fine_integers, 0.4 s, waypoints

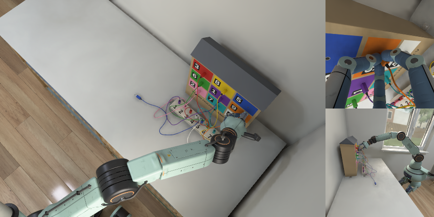R 707 -335 216, 83 -1 -56, -55 18 -81, 2, tips 0 -4 144, 11 5 145, -10 5 145. Base. Camera 191 -310 1284, 32 21 -92, 58 -81 1
70655,-33522,21606,-14554,17631,-7830,197,0,-429,14355,1078,476,14495,-968,498,14496,0,0,0

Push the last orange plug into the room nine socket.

70959,-33523,21408,-14543,17618,-7838,174,0,531,13812,-929,-555,13277,931,-532,13279,6,1,3
